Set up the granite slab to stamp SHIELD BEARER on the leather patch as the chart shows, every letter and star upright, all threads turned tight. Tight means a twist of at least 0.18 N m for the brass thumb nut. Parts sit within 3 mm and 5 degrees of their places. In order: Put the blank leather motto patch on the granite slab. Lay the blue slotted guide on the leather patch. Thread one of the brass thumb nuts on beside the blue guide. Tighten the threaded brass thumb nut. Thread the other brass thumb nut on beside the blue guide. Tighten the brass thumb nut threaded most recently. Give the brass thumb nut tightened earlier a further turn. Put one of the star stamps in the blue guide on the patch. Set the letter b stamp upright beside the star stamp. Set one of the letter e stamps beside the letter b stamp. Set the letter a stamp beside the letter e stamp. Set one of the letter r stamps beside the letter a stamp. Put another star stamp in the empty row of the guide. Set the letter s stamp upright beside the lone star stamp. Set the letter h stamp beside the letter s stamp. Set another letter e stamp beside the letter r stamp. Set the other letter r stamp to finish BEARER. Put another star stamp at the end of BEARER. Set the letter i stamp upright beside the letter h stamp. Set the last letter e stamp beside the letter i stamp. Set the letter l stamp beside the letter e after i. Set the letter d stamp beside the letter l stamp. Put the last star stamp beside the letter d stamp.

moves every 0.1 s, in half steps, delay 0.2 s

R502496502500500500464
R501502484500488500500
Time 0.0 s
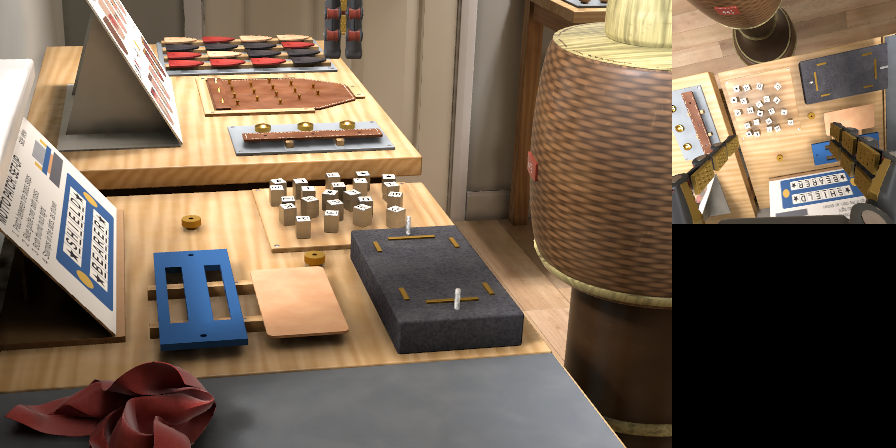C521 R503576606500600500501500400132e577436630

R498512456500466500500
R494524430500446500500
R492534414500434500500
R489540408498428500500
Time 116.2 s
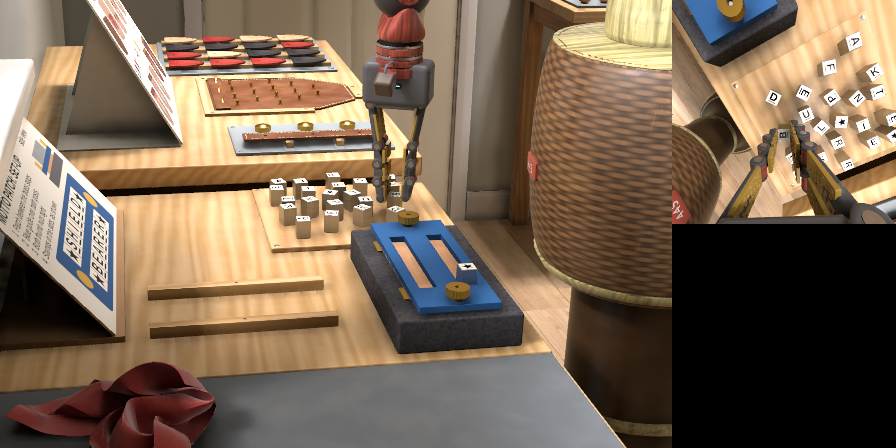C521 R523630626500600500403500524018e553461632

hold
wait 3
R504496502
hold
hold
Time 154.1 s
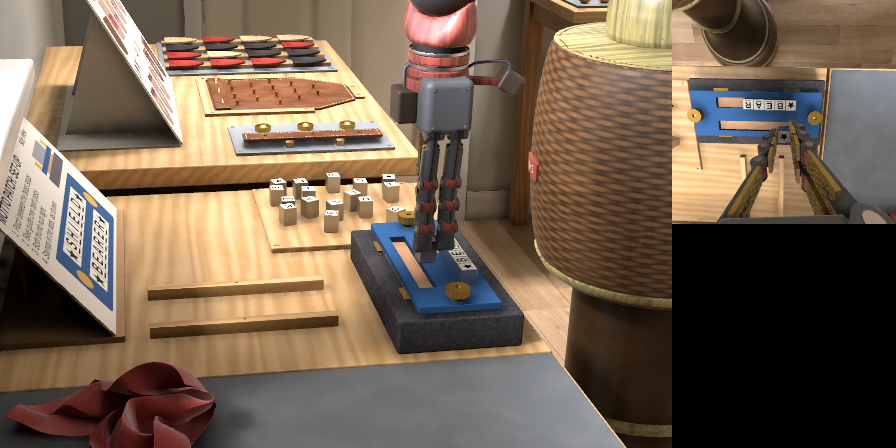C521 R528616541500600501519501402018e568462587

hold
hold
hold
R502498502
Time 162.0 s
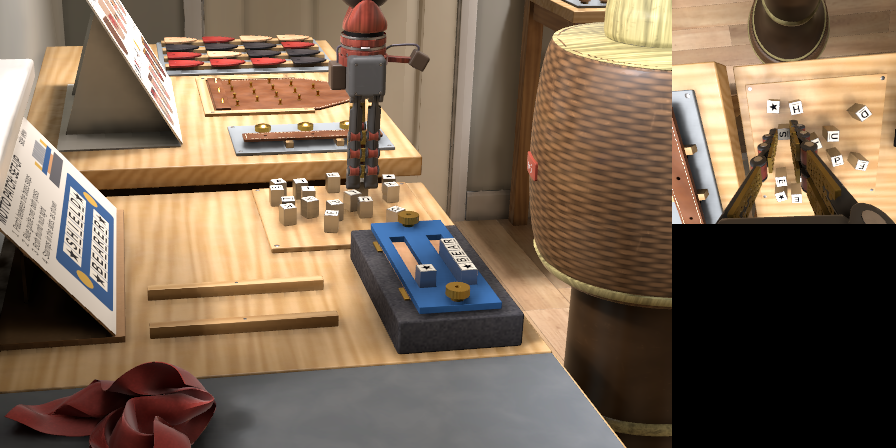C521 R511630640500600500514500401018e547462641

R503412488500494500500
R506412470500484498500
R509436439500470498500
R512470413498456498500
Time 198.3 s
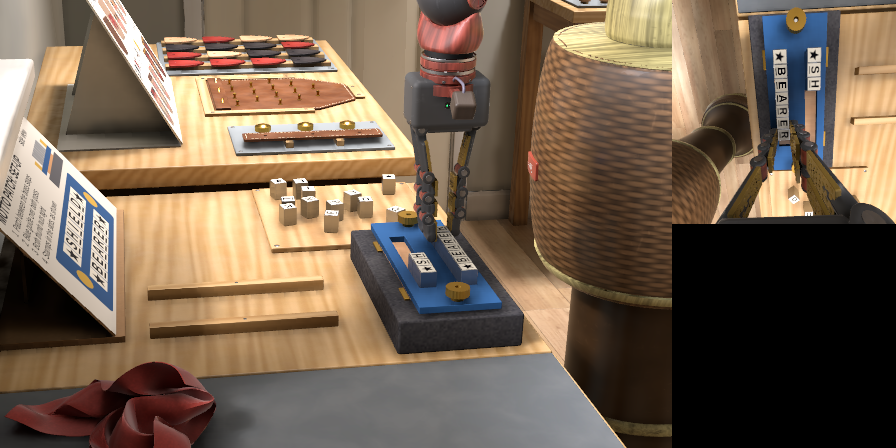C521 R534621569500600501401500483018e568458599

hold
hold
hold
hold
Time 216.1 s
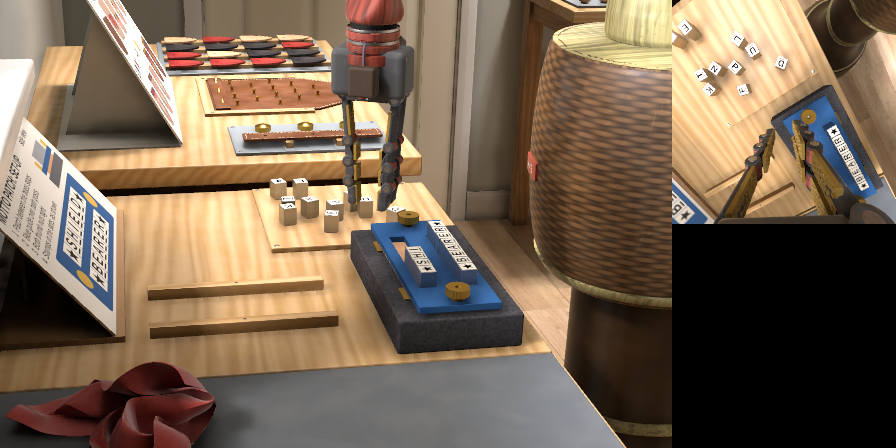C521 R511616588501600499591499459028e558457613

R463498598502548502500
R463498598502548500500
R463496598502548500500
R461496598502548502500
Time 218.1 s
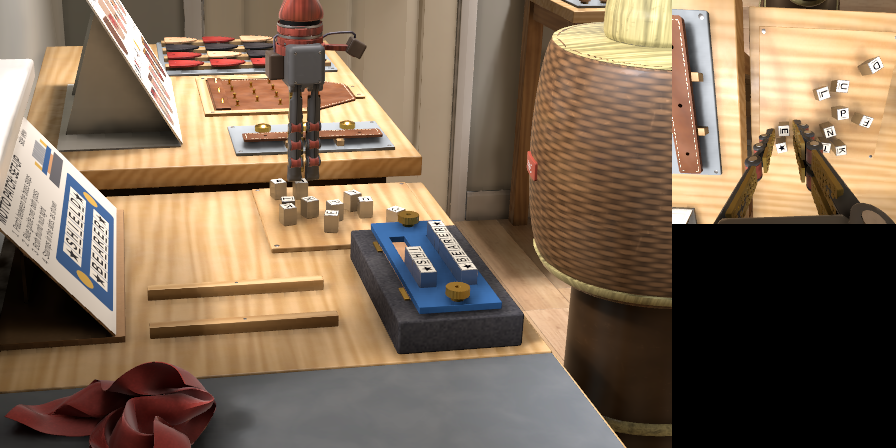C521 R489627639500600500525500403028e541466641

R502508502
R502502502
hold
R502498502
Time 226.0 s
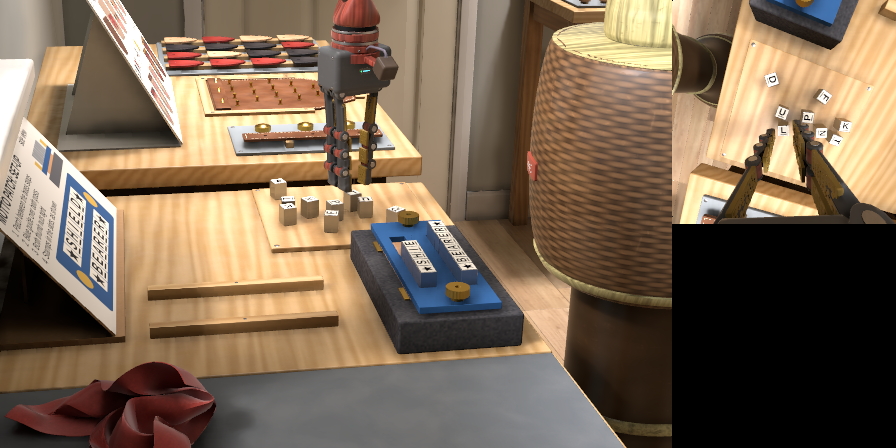C521 R508625627500600500415500447028e550460634

R500500500
hold
R500498502
hold
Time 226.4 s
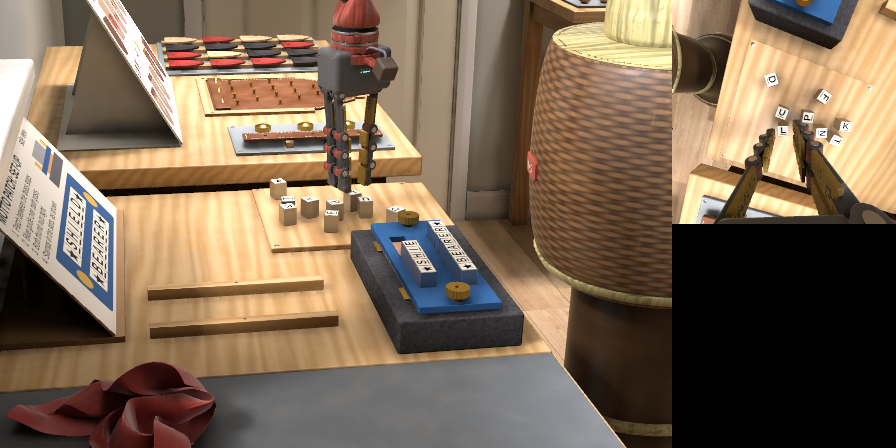C521 R508626627500600500415500447028e550461634

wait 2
R502504502
R502512504
R502516504
R500514502500500500485
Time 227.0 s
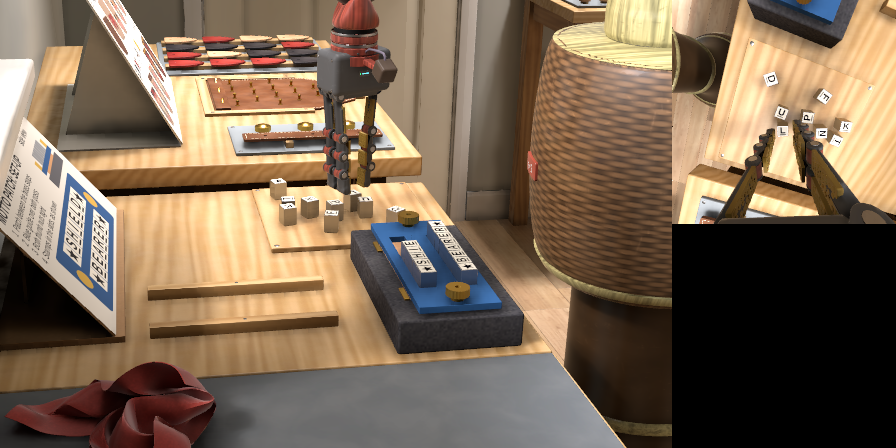C521 R508627627500600500415500447028e549461634

R502508502
R502504502
hold
hold
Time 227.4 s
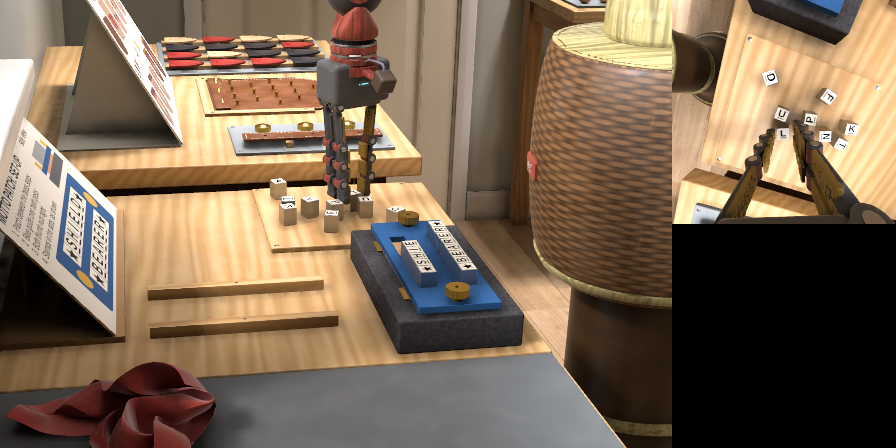C521 R508630627500600500415500447028e547464633

hold
hold
hold
hold
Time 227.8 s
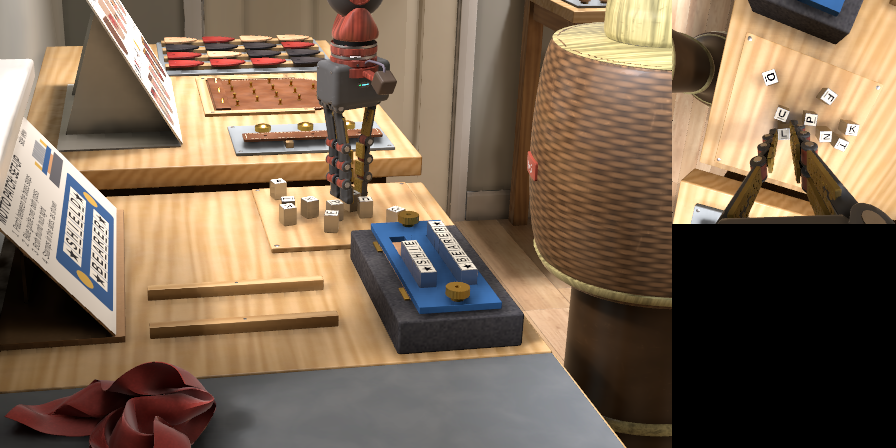C521 R508630627500600500415500447019e547464633

R502496502500500500494
R502492502
R502472500
R500454502500502500500
R493466510500504500500
R489492517500504500500
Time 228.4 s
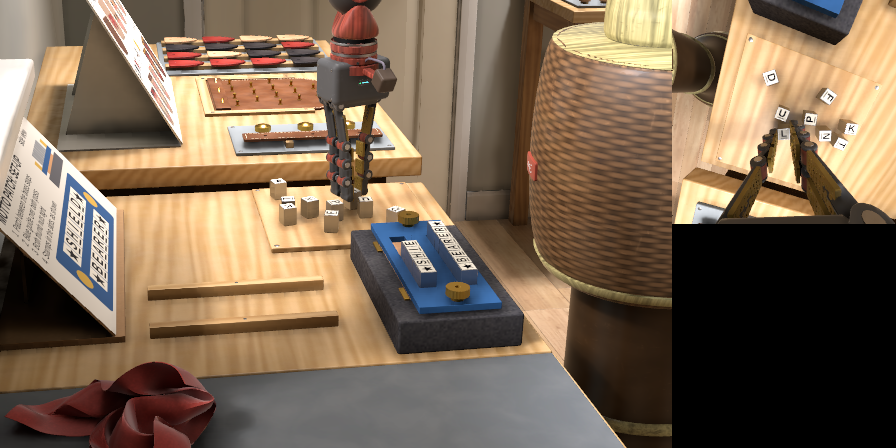C521 R508628627500600500415500447018e548463633

R491522512
R494536504500502500510
R500530502
R504512502
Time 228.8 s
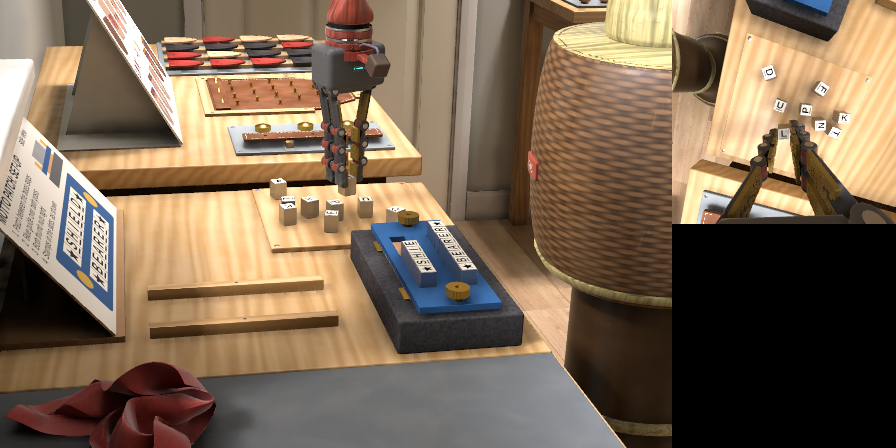C521 R506626629500600500414500449018e548462635

hold
hold
hold
hold
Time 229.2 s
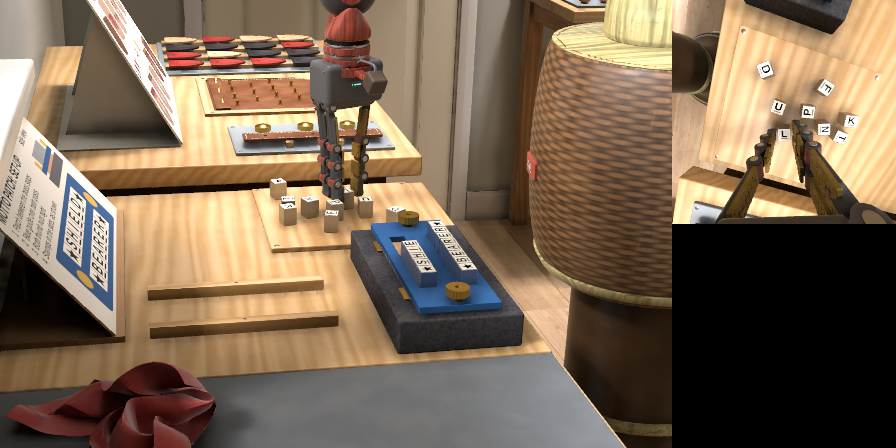C521 R506631629500600500413500450029e546465635

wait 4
R502496502
R504496502
hold
R502496502
hold
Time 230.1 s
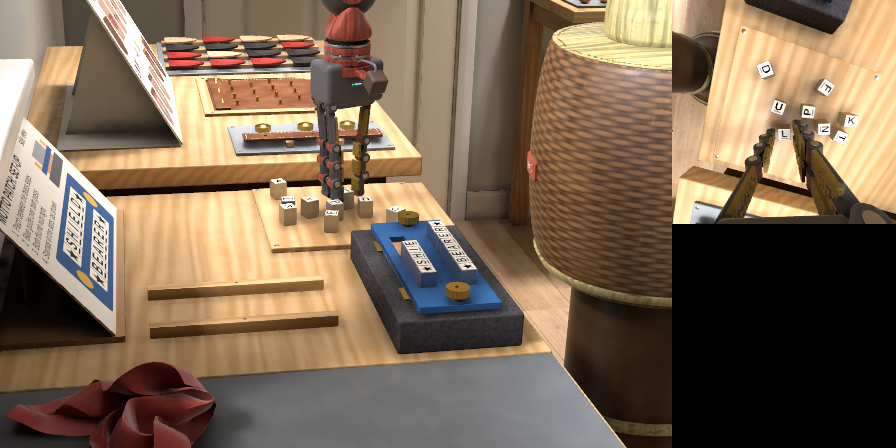C521 R506630629500600500414500450028e546465635

hold
R502478502500492500500
R502462502500480500500
R502468500498448500500
R504488502500416498500
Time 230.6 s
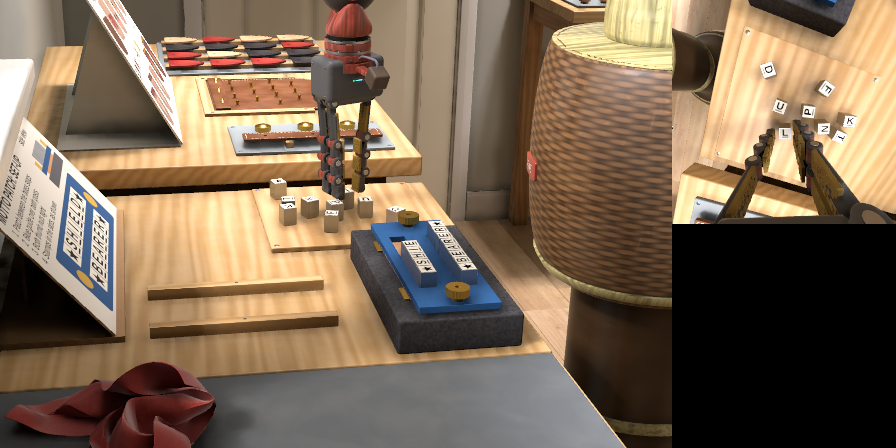C521 R505627629500600500417500444028e548462635

R500498502500402500500
R500498500500398500500
R502496502498398500500
R502496502498398500500
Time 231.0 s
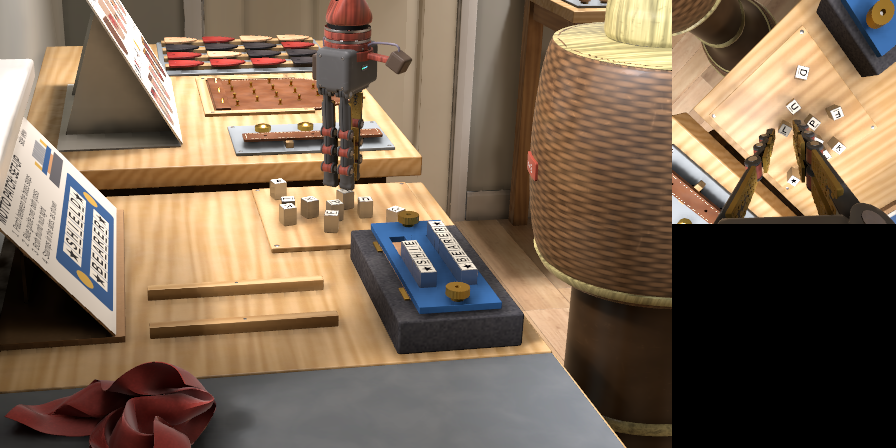C521 R506626629500600500461500408028e549461635

R502496502500398500500
R502498502500404500500
R502498500500440500500
R502498502500478500500
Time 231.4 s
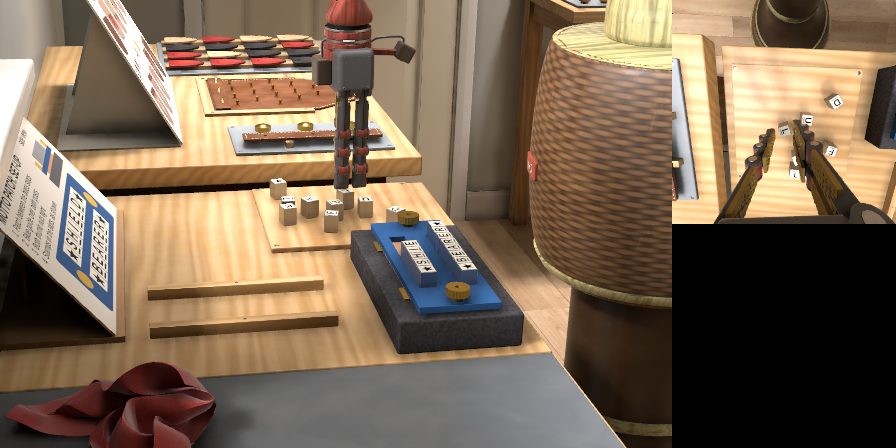C521 R506625629500600500541500409028e549461635

hold
R502496502
R500498500
R500504500
R500514500
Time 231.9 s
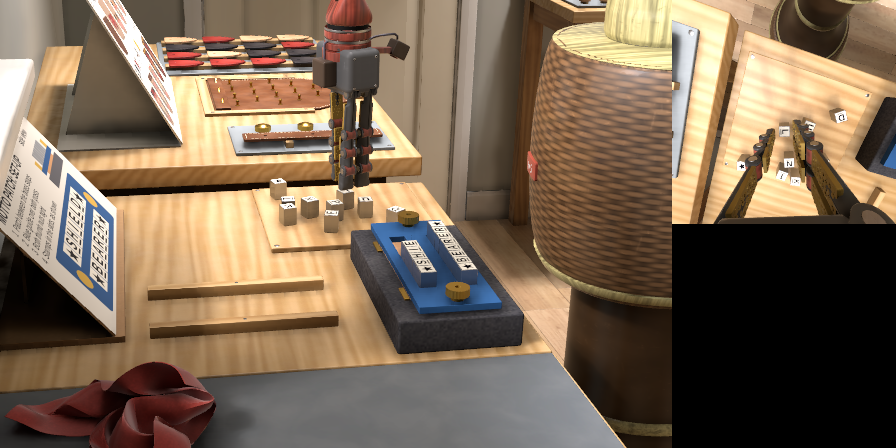C521 R506625629500600500550500414028e549461635

R500518500
R502516502500500500485
R502508502
R502502502
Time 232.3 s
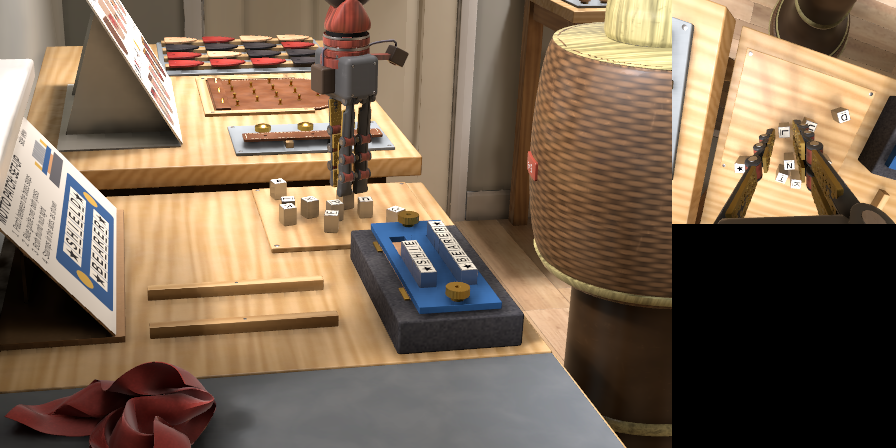C521 R505628629500600500550500413028e547463635

hold
hold
hold
hold
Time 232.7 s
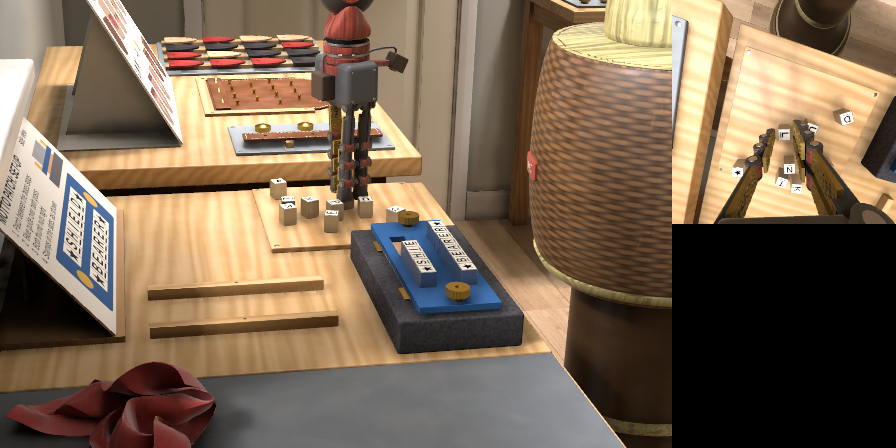C521 R505630629500600500550500413027e546465634

hold
hold
R502464502500500502494
R502430498500502502500
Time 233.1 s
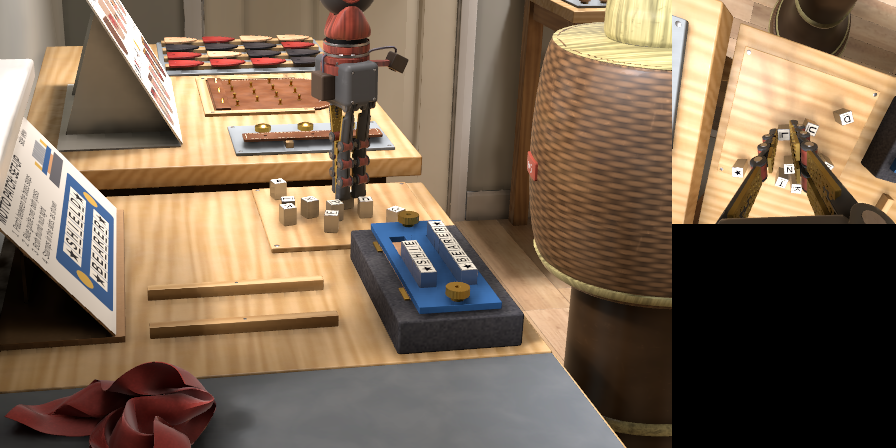C521 R505630629500600500550500413018e546465634

R505408484500514500500
R512412465500532498500
R519438435500558498500
R525472409498580498500
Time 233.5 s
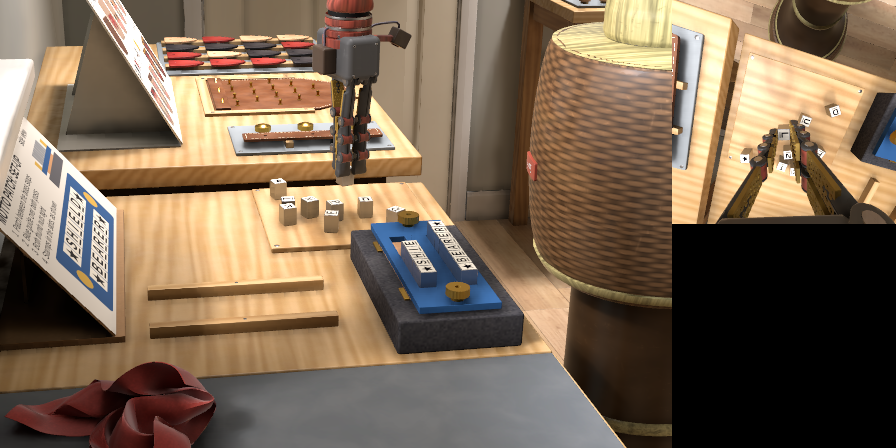C521 R506616627499600500544501410018e557453634

R529494394498592500500
R528498390498596500500
R531498392498596500500
R531496394498596500500
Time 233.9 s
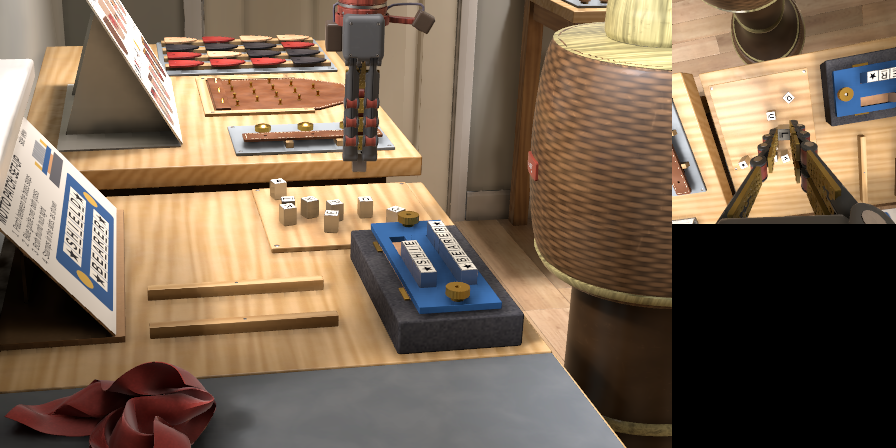C521 R510611610499600501495501400018e561451626

R531498394498596500500
R531498392496596500500
R531498392496596500500
R529502400498592500500
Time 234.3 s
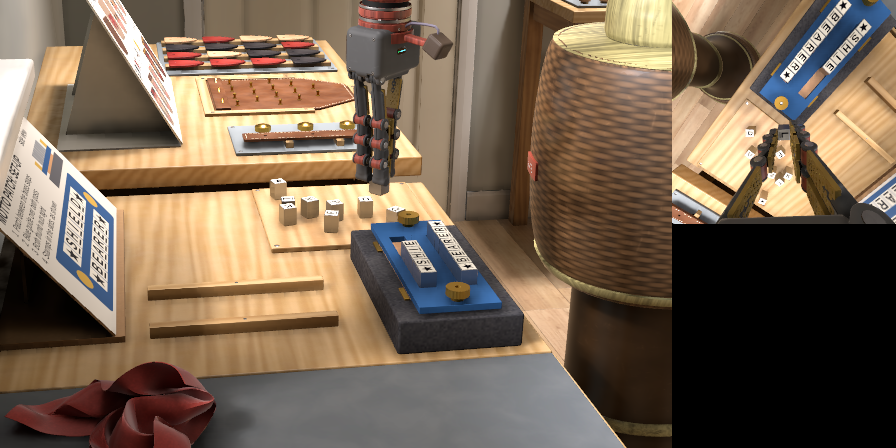C521 R516611587499600502432501426018e565452614

R520524431498564500500
R512542465498532498500
R506532492496512498500
hold
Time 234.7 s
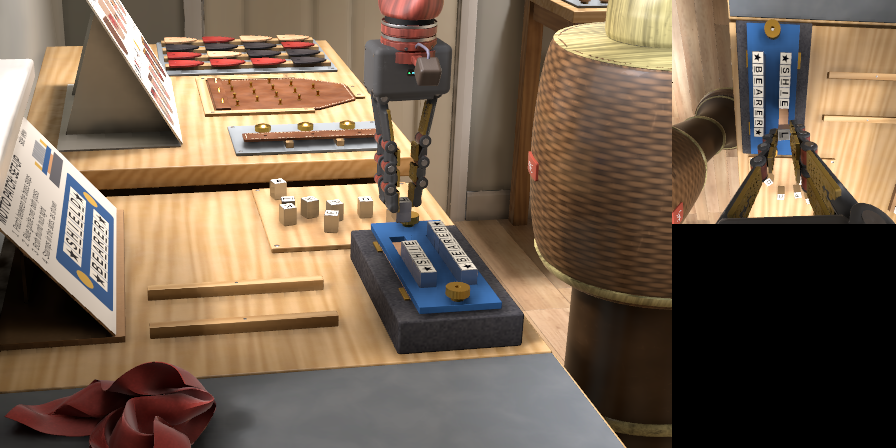C521 R522613567499600501402500478018e566455602

R502496504
hold
R502498500
R502504500
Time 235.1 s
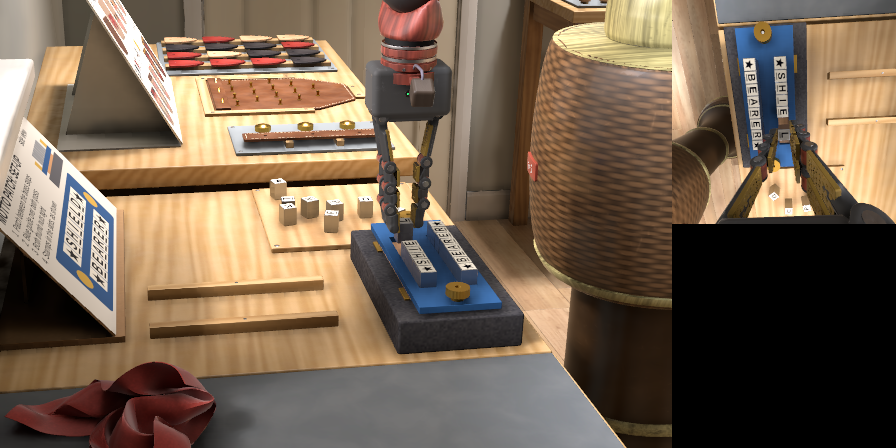C521 R522617566500600500401500483018e565458601

R502506500
R502508502
R502506502
R502504502
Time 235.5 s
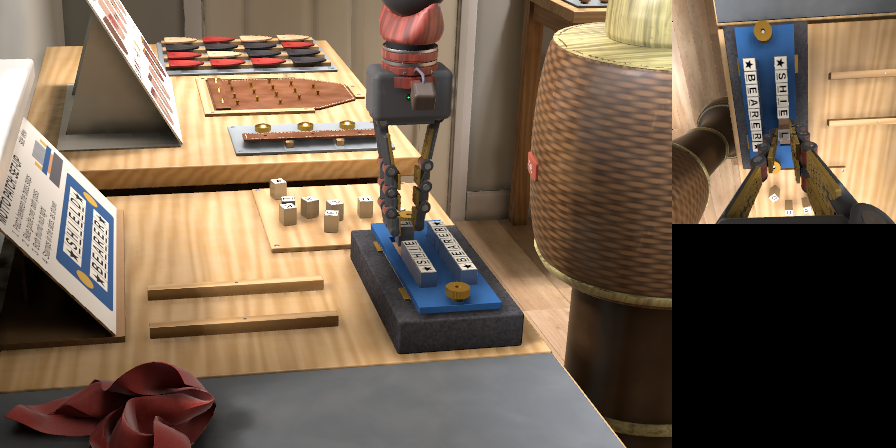C521 R522618566500600500401500483018e564459600

R500502498500502500500
R501500488
R505498482500502500500
R507498484500500500500
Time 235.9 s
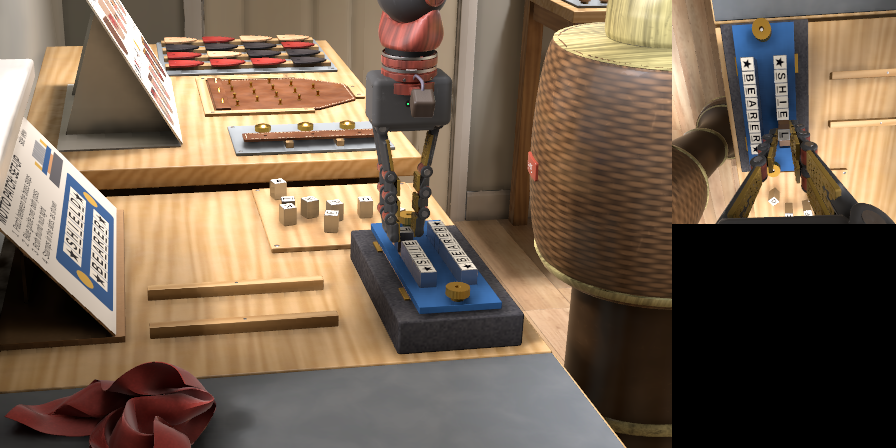C521 R522620565500600500401500484018e563460599

R508500492498496500500
R506500500
R504500502
R504502502500500500500
